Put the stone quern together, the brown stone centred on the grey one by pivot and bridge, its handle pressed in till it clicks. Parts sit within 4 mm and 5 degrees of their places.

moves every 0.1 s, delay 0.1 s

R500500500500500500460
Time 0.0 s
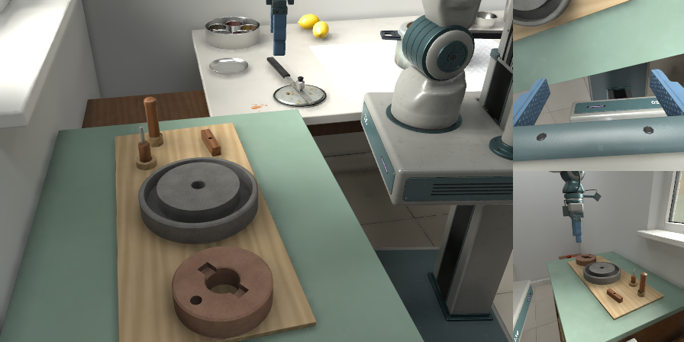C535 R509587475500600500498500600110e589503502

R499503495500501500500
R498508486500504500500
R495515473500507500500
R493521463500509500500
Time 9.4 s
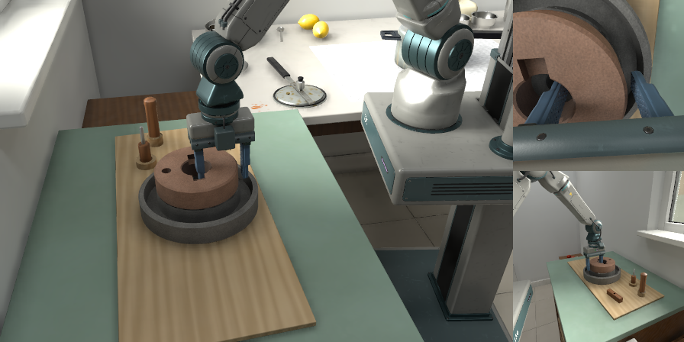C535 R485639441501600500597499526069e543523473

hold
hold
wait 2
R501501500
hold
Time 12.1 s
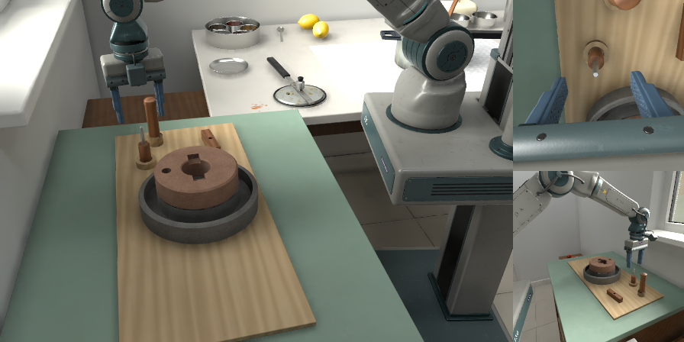C535 R441625474501600500593499536069e523536488

hold
R500502501500500500460
R499512500
R498523500500499501500
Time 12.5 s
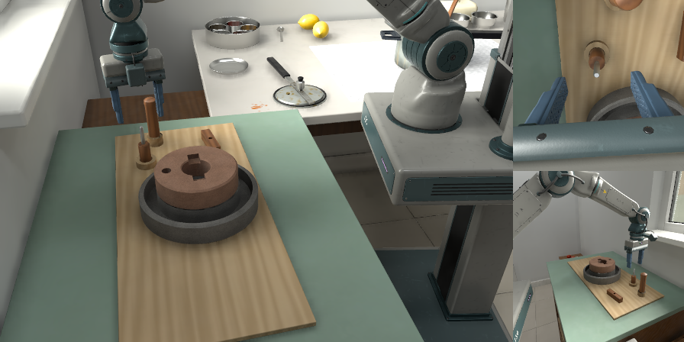C535 R441626474501600500593499536061e522536488

R498527499
R500524500
R501514500
hold
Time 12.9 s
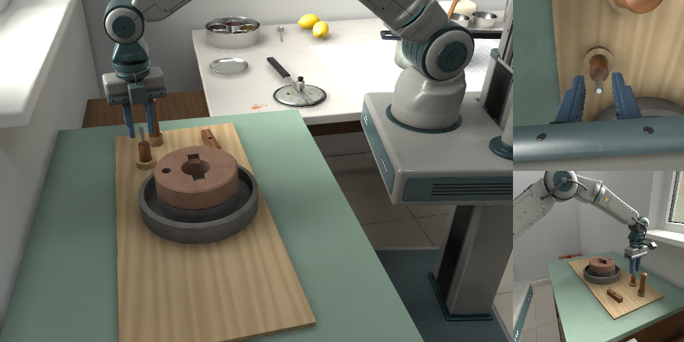C535 R441636474500600500593500537029e520540487

hold
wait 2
R499500500
hold
hold
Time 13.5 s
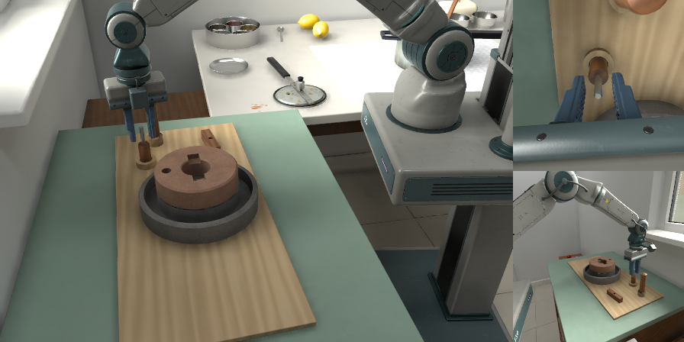C535 R441637474500600500593500537029e519540487

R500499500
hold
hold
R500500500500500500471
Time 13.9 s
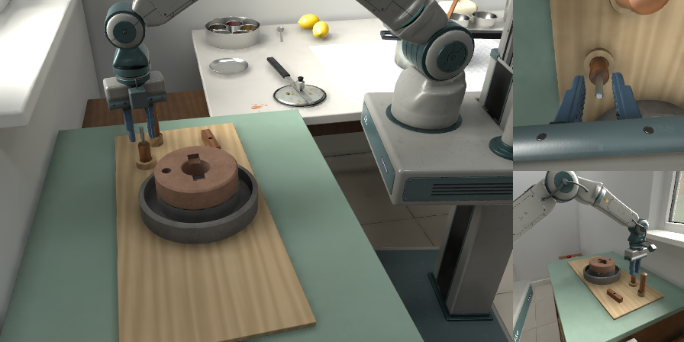C535 R441637474500600500593500537029e519540487

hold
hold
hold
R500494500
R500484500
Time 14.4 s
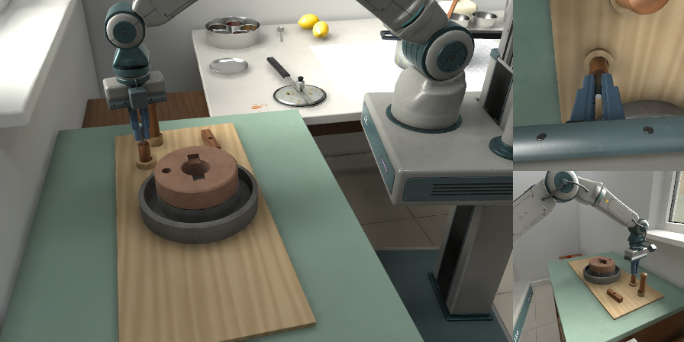C535 R441637474500600500593500537007e519540487

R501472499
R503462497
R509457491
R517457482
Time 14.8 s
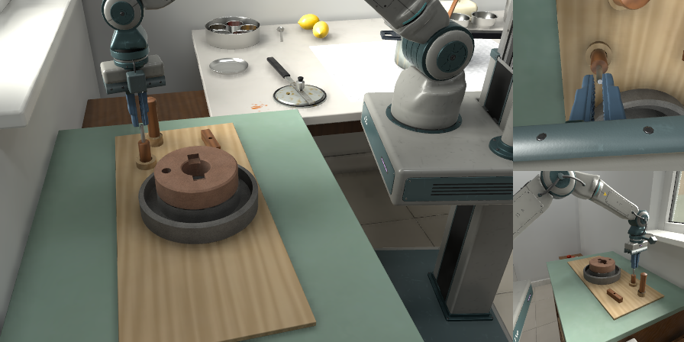C535 R441626473499600500593500537008e523536487

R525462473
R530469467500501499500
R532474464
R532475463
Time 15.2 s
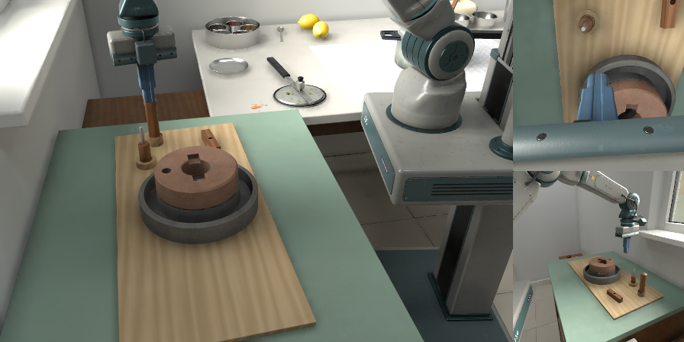C535 R451610463500600500593500536000e533527484

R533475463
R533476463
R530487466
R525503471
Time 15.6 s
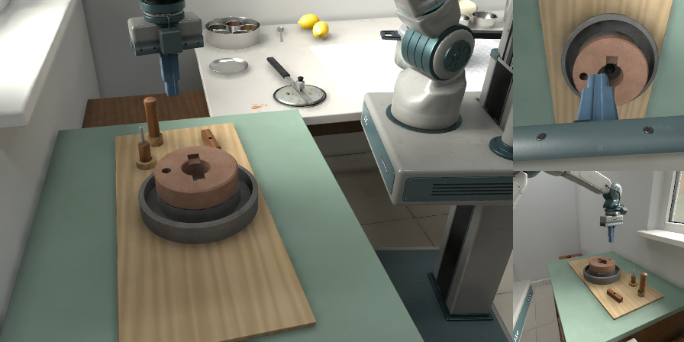C535 R465599447500600500593500536000e544520480

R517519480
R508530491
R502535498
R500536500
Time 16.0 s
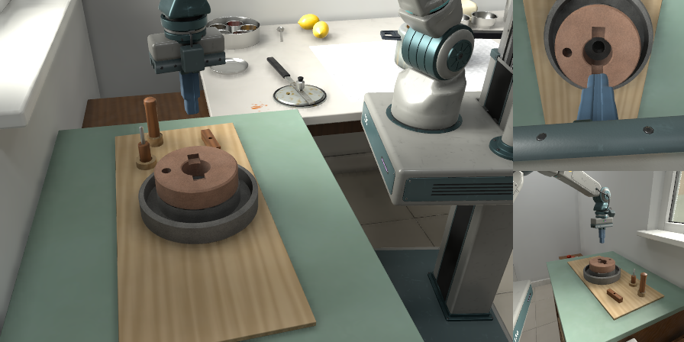C535 R473605438500600500593500536000e547519477

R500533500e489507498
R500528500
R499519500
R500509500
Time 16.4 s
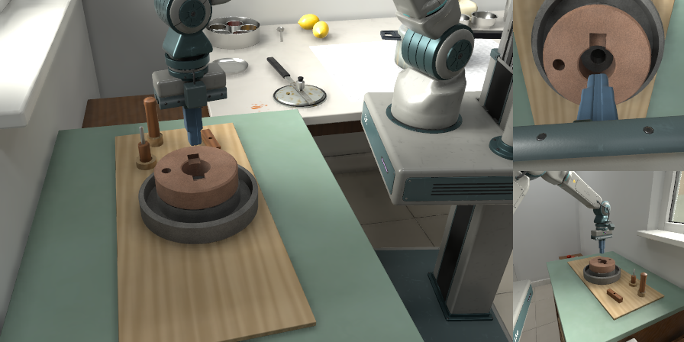C535 R473620438500600500593499536000e543522476

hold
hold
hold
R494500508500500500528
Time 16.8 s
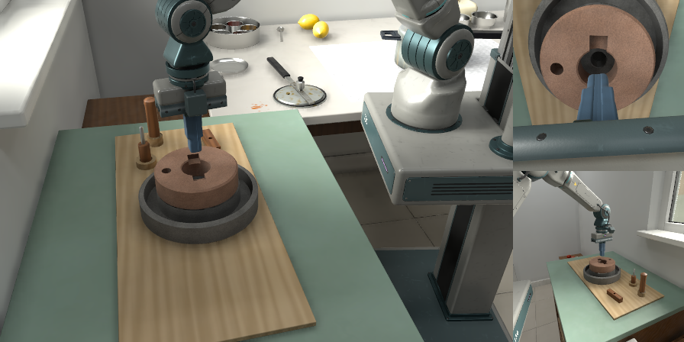C535 R473622438500600500593500536000e542523475

R486501517
R477503526
R472503531
R470503535
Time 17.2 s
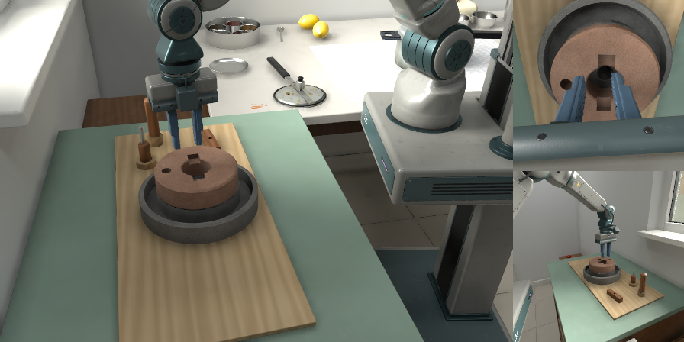C535 R467622444500600500593500536028e539524477

R469503536
R469504536
R469504536
R471503534
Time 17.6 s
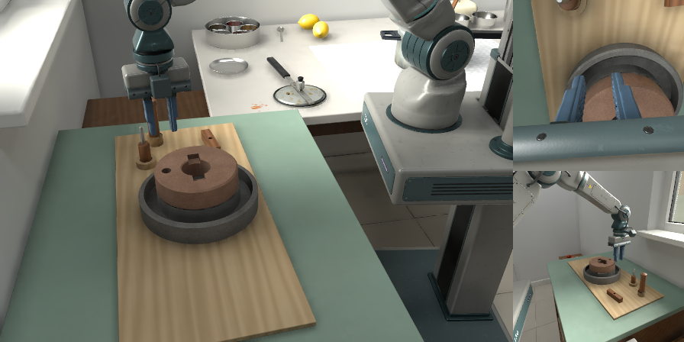C535 R454624459501600500593499536028e531529483

R474503531
R480502523
R487502515
R494501507
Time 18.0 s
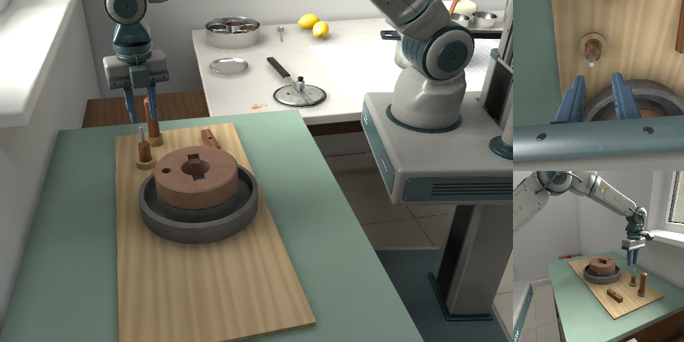C535 R443625472501600500593499536028e524535488

hold
R500499500
hold
R500502500
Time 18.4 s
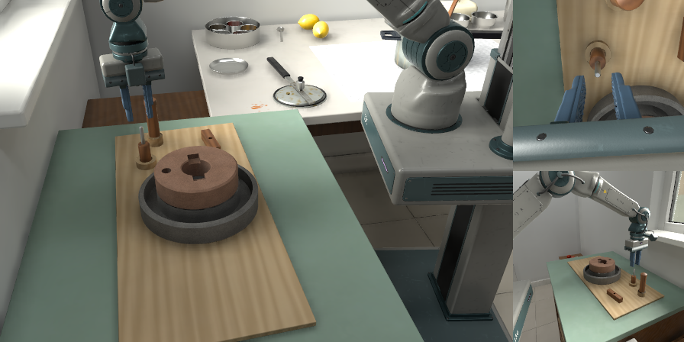C535 R441625474500600500593500536028e522536488

R500512500
R499523500
R499527499
R499524500
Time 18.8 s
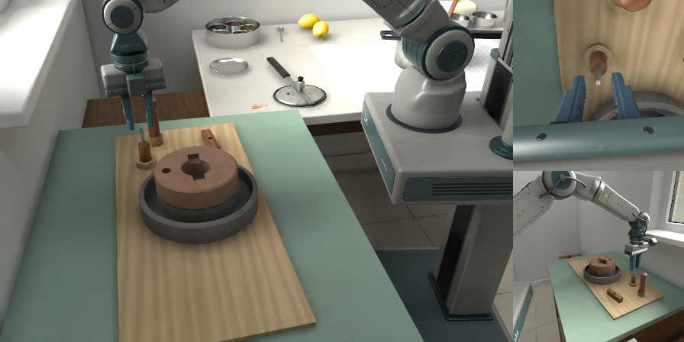C535 R441632474501600500593499536028e521538488

R500514500
hold
hold
hold
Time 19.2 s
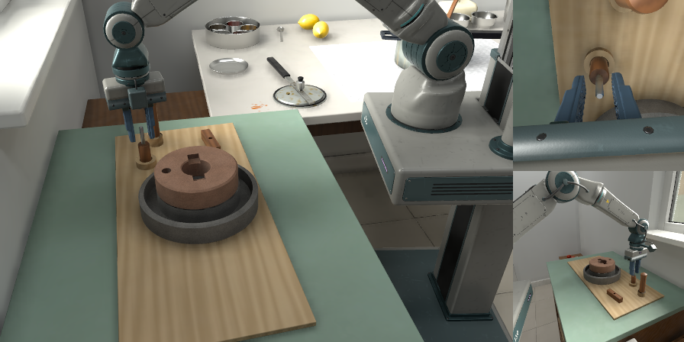C535 R441637473500600500593500536028e519540487

R500500500500500500472
hold
hold
hold
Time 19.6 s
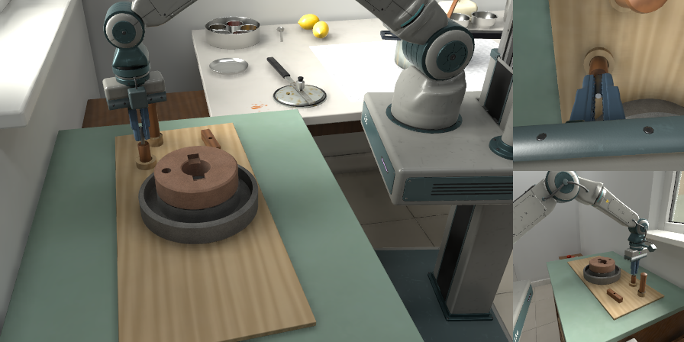C535 R441637473500600500593500536007e519540487

R500498500
R500490500
R501479500
R502466498
R505458495
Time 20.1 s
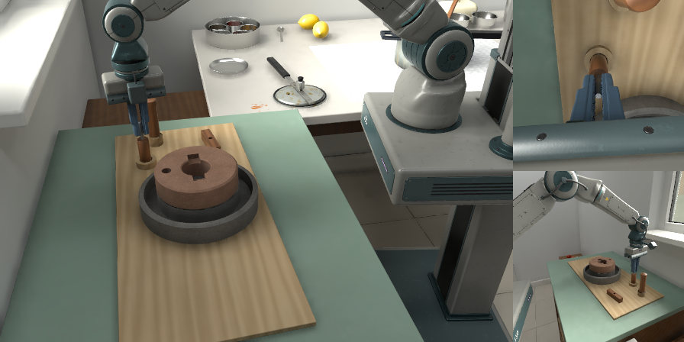C535 R441633473500600500593500536007e520538488

R513456486
R521459477
R527465469
R531471465
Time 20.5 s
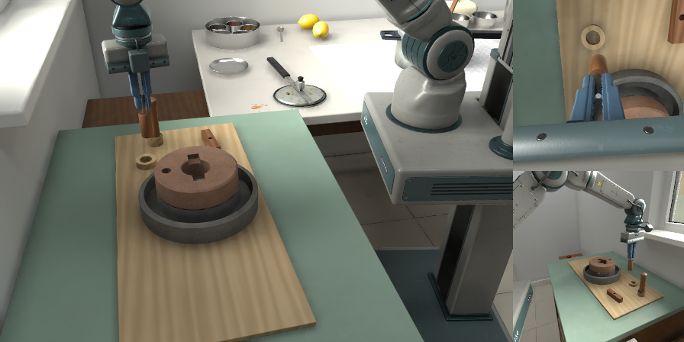C535 R446615468500600500593500536007e528530486

R533475464500500500500
R533475463
R533476463
R532480464
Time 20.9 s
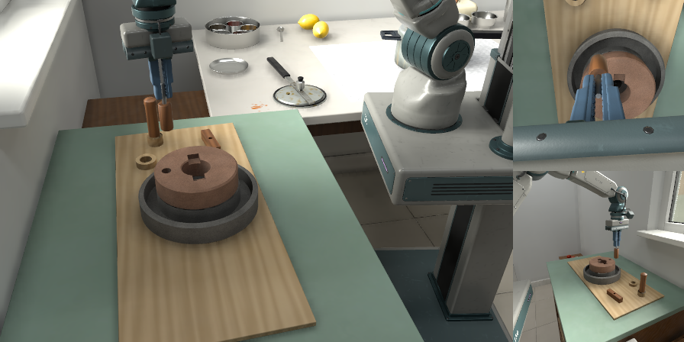C535 R460603452500600500593500536007e540522482

R528494469
R521511476
R512526486
R504533494
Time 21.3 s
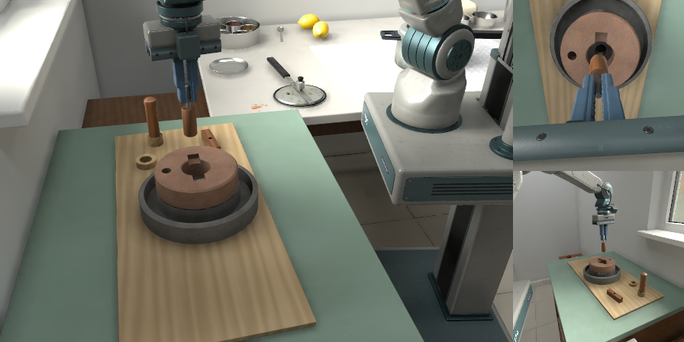C535 R472600439500600500593500536007e548518478

R501535499
R500535500e489508498
R500530500
R500525500
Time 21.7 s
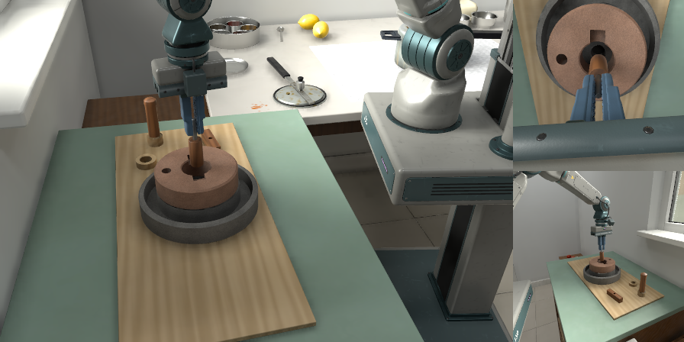C535 R473615438500600500593500536007e544521476

R500513500
R500504501
hold
hold
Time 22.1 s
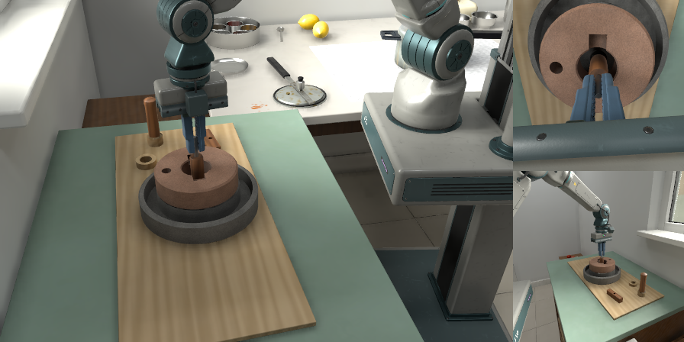C535 R473622438500600500593500536007e542523476

R499502500
R499504500
R499506500
R500506500
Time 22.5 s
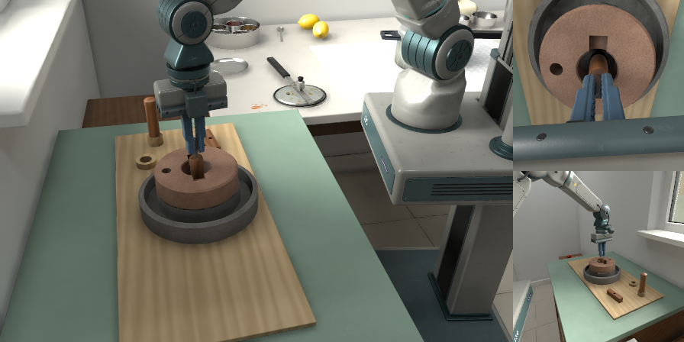C535 R473623438500600500593500536007e542523475

R500507500
R500508500
R500512501
R500515501
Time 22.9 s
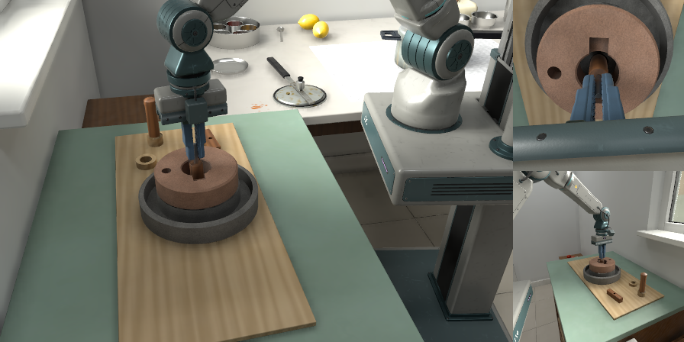C535 R473626438500600500593500536007e541524475

R500515500
R500511500
R500505500
hold
